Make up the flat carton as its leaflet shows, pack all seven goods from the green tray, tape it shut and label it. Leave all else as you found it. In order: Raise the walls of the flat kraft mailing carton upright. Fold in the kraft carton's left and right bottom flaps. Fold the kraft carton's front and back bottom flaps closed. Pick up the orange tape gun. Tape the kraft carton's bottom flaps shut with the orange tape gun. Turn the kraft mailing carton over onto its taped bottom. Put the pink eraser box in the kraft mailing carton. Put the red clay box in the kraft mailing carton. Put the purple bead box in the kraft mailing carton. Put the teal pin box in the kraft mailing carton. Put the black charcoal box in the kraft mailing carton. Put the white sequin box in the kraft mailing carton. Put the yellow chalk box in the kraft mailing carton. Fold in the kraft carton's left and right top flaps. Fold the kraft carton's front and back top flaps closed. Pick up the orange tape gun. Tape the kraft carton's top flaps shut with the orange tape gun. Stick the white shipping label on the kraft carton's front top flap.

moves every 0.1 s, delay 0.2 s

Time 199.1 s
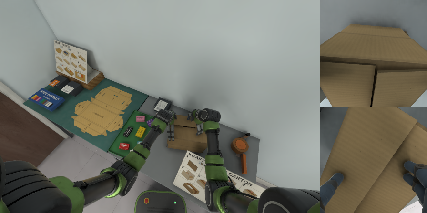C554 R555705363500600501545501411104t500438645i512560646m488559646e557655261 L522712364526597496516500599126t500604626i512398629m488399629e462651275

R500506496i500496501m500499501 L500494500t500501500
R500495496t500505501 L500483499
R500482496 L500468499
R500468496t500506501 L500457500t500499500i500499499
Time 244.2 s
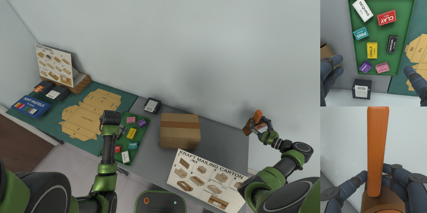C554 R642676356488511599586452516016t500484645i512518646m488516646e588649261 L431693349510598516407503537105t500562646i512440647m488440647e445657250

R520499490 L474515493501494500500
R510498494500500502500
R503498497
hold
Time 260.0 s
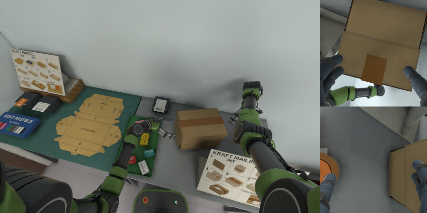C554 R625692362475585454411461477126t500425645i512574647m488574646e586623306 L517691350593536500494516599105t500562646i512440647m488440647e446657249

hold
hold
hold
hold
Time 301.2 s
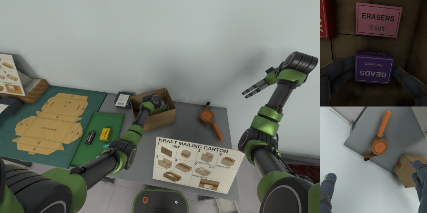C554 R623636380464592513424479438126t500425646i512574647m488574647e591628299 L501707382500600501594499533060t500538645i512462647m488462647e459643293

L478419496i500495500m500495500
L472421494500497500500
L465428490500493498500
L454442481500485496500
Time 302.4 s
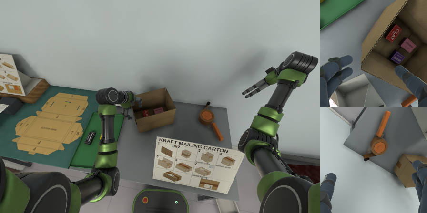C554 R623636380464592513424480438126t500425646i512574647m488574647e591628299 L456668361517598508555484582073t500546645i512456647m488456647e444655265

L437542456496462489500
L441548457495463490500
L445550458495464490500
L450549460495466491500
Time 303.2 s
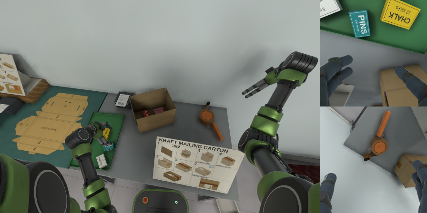C554 R623636380464592513424480438126t500425646i512574647m488574647e591628300 L421695335530594519478488597073t500546645i512456647m488456647e453656234

L487514488
hold
hold
hold
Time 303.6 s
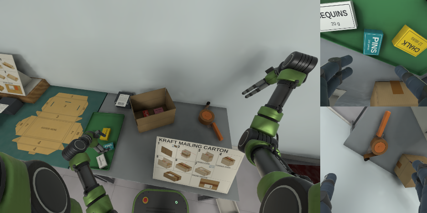C554 R623636380464592513424480438126t500425646i512574647m488574647e591628300 L415702330530593522464490593073t500546645i512456647m488456647e456655232

hold
L500512500495501503500t500494500i500505500m500505500
L500525500491502506500
L500536501489502507500m500505500
L500538500490502507500t500495500i500505500m500505500
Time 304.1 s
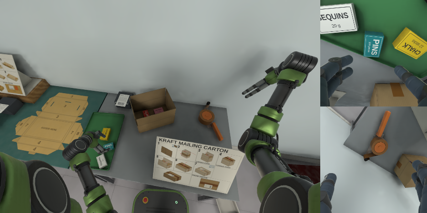C554 R623636380464592513424480438126t500425646i512574647m488574647e591628300 L415704330529594519464492593069t500543645i512458647m488458647e456655232

L499536500493501504500t500495500i500505500m500505500
L499530499t500495500i500505500m500505500
L499520499t500495500i500505500m500505500
Lt500495500i500505500m500505500
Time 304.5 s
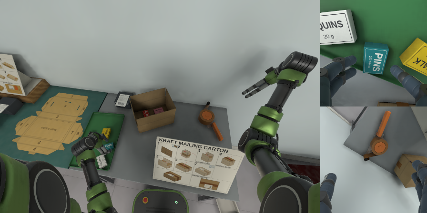C554 R623636380464592513424480438126t500425646i512574647m488574647e591628300 L415716330523597509466500594057t500537645i512463647m488463647e453656234

Lt500495500i500505500m500505500
Lt500495500i500505500m500505500
Lt500495500i500506500m500505500
Lt500495500i500506500m500505500
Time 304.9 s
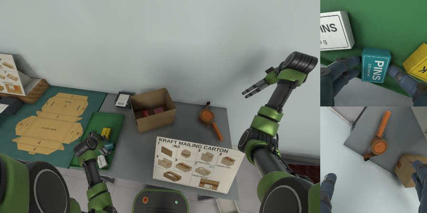C554 R623636380464592513424480438126t500425646i512574647m488574647e591628300 L415719330523597508466500594046t500532645i512469647m488469647e452656235

Lt500495500i500506500m500505500
Lt500499500i500502500m500502500
Lt500495499i500504499m500504499
L500497499t500491497i500507498m500507498
L501483500500501500500t500490497
L503465502500503500500t500489497i500508498m500508498
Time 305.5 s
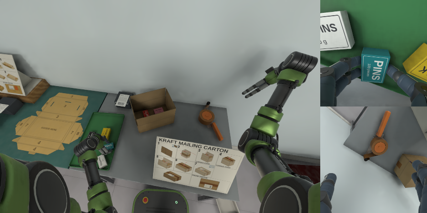C554 R623636380464592513424480438126t500425646i512574647m488574647e591628300 L415719330523597508466500594038t500528645i512473647m488473647e452656235

L508449508501509501500i500509498
L515439514501515501500
L525434523501524501500
L533431530501531500500
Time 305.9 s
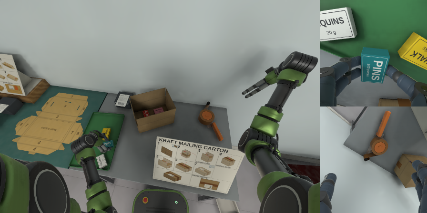C554 R623636380464592513424480438126t500425646i512574647m488574647e591628300 L417706332522597507473499596037t500527645i512473647m488473647e452656236

L541432535501537500500
L546433538501540500500
L551437541501542500500
L554441542500542499500
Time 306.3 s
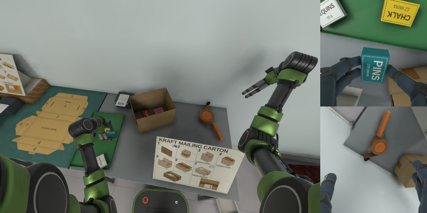C554 R623636380464592513424480438126t500425646i512574647m488574647e591628300 L427687341523597501504498600037t500527645i512473647m488473647e447657244

L559448544500543499500
L564456545500543499500
L569466546500543499500
L572478546499542500500
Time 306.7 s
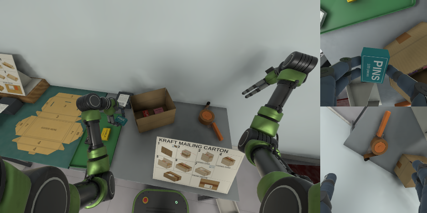C554 R623636380464593513424480438126t500425646i512574647m488574647e591628300 L447668356520597489553498584037t500527645i512473647m488473647e441653272

L573492544499541500500
L569507541499538500500
L557527531499531499500
L542547521499523499500
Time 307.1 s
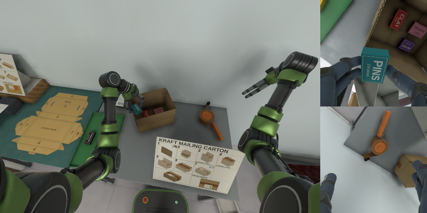C554 R623636380464593513424480438126t500425646i512574647m488574647e591628299 L467663369513597481583500556037t500527645i512473647m488473647e444647289

L523565509
L509578500500507499500
L500584495
L496584492
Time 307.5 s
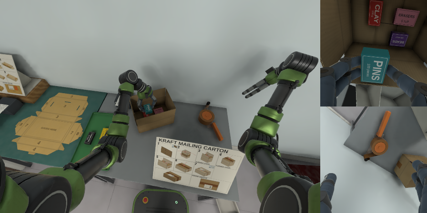C554 R623636380464592513424480438126t500425646i512574647m488574647e591628299 L480681376508597477594500533037t500527645i512473647m488473647e450641298

L495576493
L496566494
L497555497
L498545498
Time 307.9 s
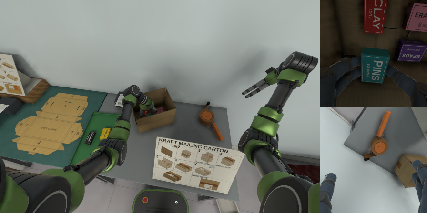C554 R623636380464592513424480438126t500425646i512574647m488574647e591628299 L480706375508597476595500532037t500527645i512473647m488473647e450642296

L498530498
hold
hold
hold
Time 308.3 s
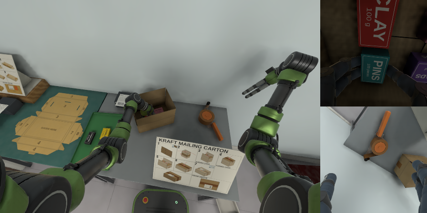C554 R623636380464592513424480438126t500425646i512574647m488574647e591628299 L479718374508597476595500533037t500527645i512473647m488473647e450641298

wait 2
Lt500495499i500505499m500504499
L500495500t500499500i500501500m500501500
L500479500t500502500i500498500m500498500
L500460500t500503500i500497500m500497500
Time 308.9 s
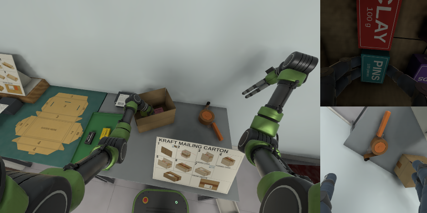C554 R623636380464592513424480438126t500425646i512574647m488574647e591628299 L479719374508597477595500533038t500527645i512473647m488473647e450641298

L500441501t500504500i500496500m500496500
L501430502t500508500i500492500m500493500
L502422504t500515500i500485499m500485499
L502418504500499500500t500522500i500478499m500479499
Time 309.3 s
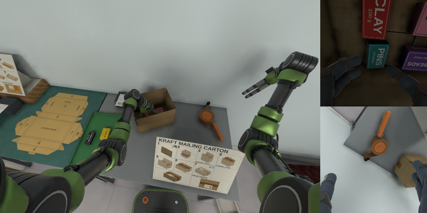C554 R623636380464592513424480438126t500425646i512574647m488574647e591628299 L479706375508597477594500533045t500531645i512470647m488469647e450643296

L496419503500498500500t500520500i500479499m500479499
L488424501501496501500i500486500m500486500
L470439495501492501500
L452455489502487501500
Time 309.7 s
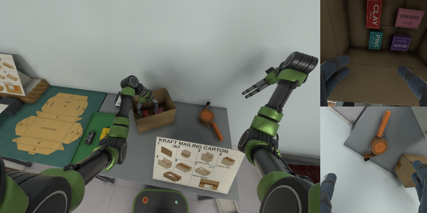C554 R623636380464592513424479438126t500425646i512574647m488574647e591628299 L479677377508597478594500535091t500555645i512446647m488446646e450641298

L435473483503482501500t500501500
L424488479504479501500
L419500476504477502500
L418510475504476502500
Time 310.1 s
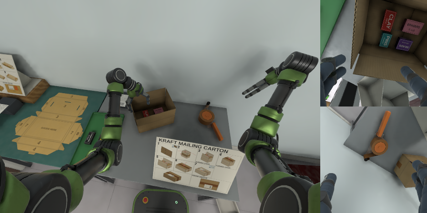C554 R623636380464592513424479438126t500425646i512574647m488574647e591628299 L462666373511598483587499550095t500557645i512444647m488444647e443644293

L419519475503476503500
L421525475503476504500
L423531475502476504500
L425535474502476505500
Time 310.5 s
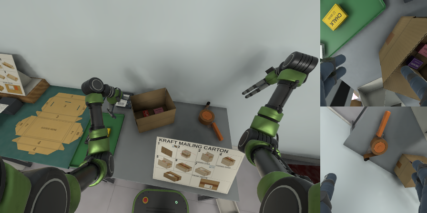C554 R623636380464592513424480438126t500425646i512574647m488574647e591628299 L439670366512599490573498569095t500557645i512444647m488444647e438649284

L426538474502476505500
L428540474502476506500
L431540475502477506500
L434540475502478506500
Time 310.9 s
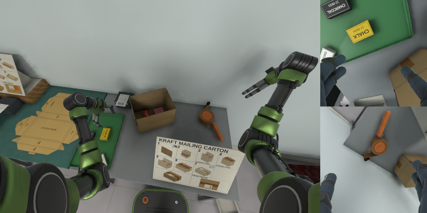C554 R623636380464592513424480438126t500425646i512574647m488574647e591628299 L415681358510599495552499586095t500557645i512444647m488444647e434652272

L439537477502479506500
L443535478501480506500
L449531481501482506500
L456527483501485505500
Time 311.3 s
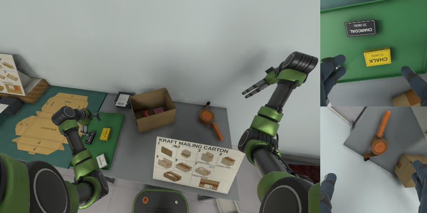C554 R623636380464592513424480438126t500425646i512574647m488574647e591628300 L394693351505600499529500596095t500557645i512444647m488444647e434654265

L470518488501490504500
hold
hold
hold
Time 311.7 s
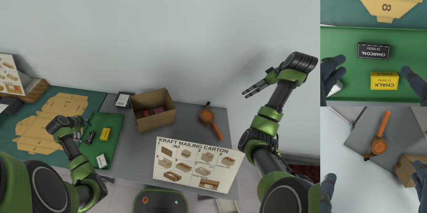C554 R623636380464592513424480438126t500425646i512574647m488574647e592628300 L381702346500600500513500599095t500557645i512444647m488444647e433655262

hold
hold
hold
L500500499
L500500500
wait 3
L500512499t500502500i500498500m500498500
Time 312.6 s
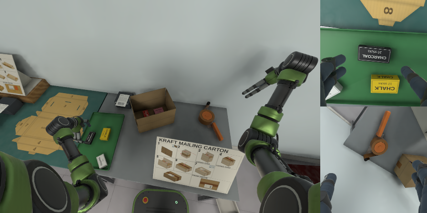C554 R623636380464592513424480438126t500425646i512574647m488574647e591628300 L380702346499600500513500599095t500557645i512444647m488444647e433655262

L500525499
L500536499t500502500m500498500
L500539499
L500536499
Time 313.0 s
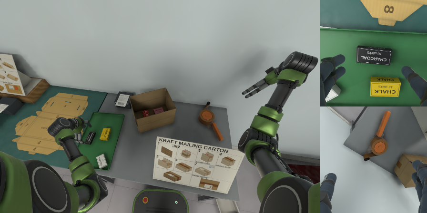C554 R623636380464592513424480438126t500425646i512574647m488574647e591628300 L380707346500600500513500599098t500558645i512443647m488443647e433655262

L500530499
L500520499
hold
L500503499
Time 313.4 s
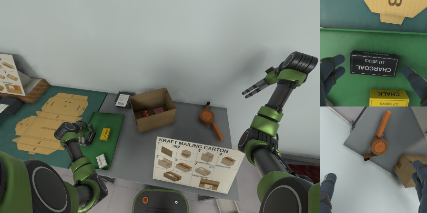C554 R623636380464592513424480438126t500425646i512574647m488574647e591628300 L380718346500600500513500599099t500559645i512443647m488442647e433655262

hold
hold
Lt500495500i500504500m500505500
hold
Lt500495500i500504500m500505500
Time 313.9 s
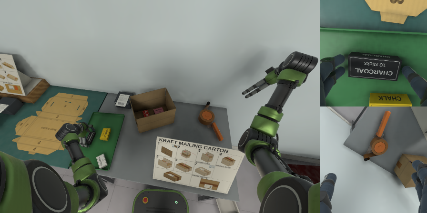C554 R623636380464592513424480438126t500425646i512574647m488574647e591628300 L380720346499600500513500599098t500558645i512443647m488443647e433655262

Lt500495500i500504500m500505500
Lt500495500i500504500m500505500
Lt500495500i500504500m500505500
Lt500495500i500504500m500505500
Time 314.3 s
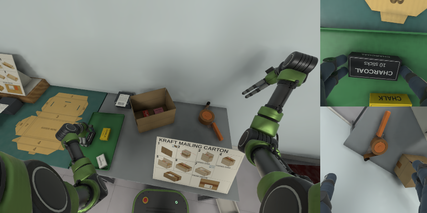C554 R623636380464592513424480438126t500425646i512574647m488574647e591628300 L380720346499600500513500599087t500552645i512447647m488449647e433655262

Lt500500501i500504500m500501500
Lt500501500i500504500
Lt500496500i500501500m500503500
Lt500491500i500503500m500506500
Lt500487499i500506500m500508500
L501490500i500507500m500509500
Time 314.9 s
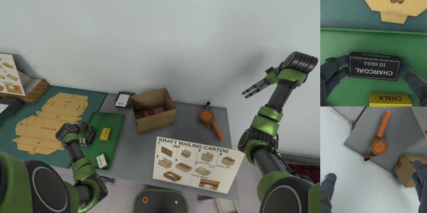C554 R623636380464592513424480438126t500425646i512574647m488574647e591628300 L380720346499600500513500599082t500550646i512451647m488451646e433655262

L502474500500501500500i500509500m500510500
L508458502500503499500t500490500
L518447506500506499500
L532443510500510499500
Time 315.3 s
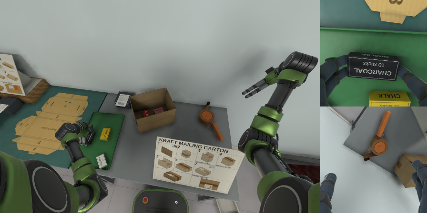C554 R623636380464592513424480438126t500425646i512574647m488574647e592628300 L381717346499600500513500599080t500548645i512451647m488451646e433655262

L545441515500515499500
L555442518500519498500
L562444521500521498500
L567447522501522498500
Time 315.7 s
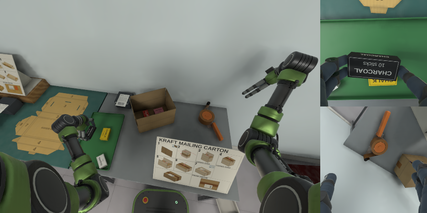C554 R623636380464593513424480438126t500425646i512574647m488574647e592628300 L389700349500600500522500597080t500548645i512451647m488451646e435655262

L570450523501523498500
L572453523501524498500
L574456523501525498500
L576459523501525499500
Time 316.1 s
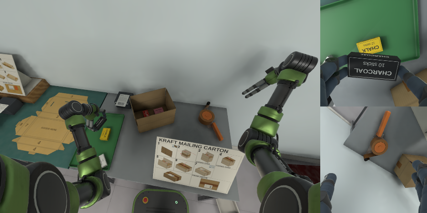C554 R623636380464593513424480438126t500425646i512574647m488574647e591628300 L409683357501600501545499590080t500548645i512451647m488451646e436654266

L578463524501525499500
L580468524501525499500
L581474524500525500500
L582483523500525500500
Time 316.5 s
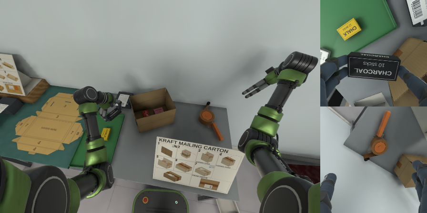C554 R623636380464593513424480438126t500425646i512574647m488574647e591628299 L437668366502600501570498572080t500548645i512451647m488451646e440651278

L583492522500525501500
L578506519500523501500
L568522515501520501500
L550541509501516501500
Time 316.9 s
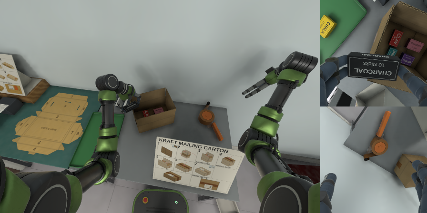C554 R623636380464593513424480438126t500425646i512574647m488574647e591628299 L459663373501600500585499553079t500548645i512451647m488451646e445648286

L530559502501511500500
L513572497
L501580493
L496578493
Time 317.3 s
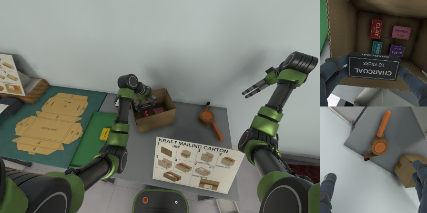C554 R623636380464592513424480438126t500425646i512574647m488574647e591628299 L479676377499600500594501534079t500548645i512451647m488451646e451647288

L495571493
L496560495
L497551496
L498538498
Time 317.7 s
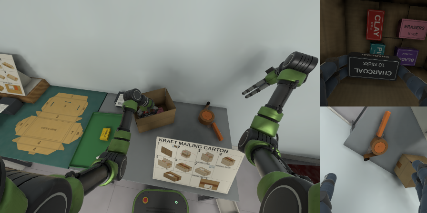C554 R623636380464592513424480438126t500425646i512574647m488574647e591628299 L479698375500600500594500533079t500548645i512451647m488451646e450649284

hold
L499509499
L499502499
hold
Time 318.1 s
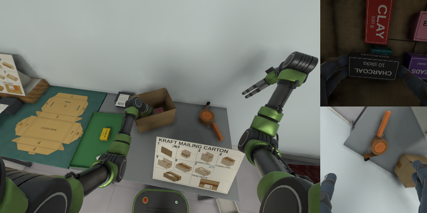C554 R623636380464592513424480438126t500425646i512574647m488574647e591628299 L478712375500600500594500533079t500548645i512451647m488451646e450649283

hold
hold
hold
Lt500495500i500504500m500505500
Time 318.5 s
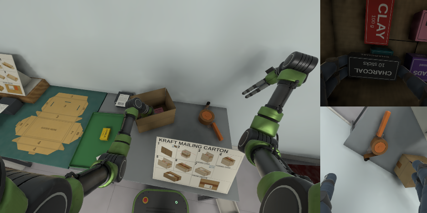C554 R623636380464592513424480438126t500425646i512574647m488574647e591628299 L478713375500600500594500533079t500548645i512451647m488451646e450649283

L499495499t500499500i500500501m500500501
L499478500t500502500i500498500m500498500
L500458500t500503500i500497500m500497500
L501439502t500504500i500497500m500497500
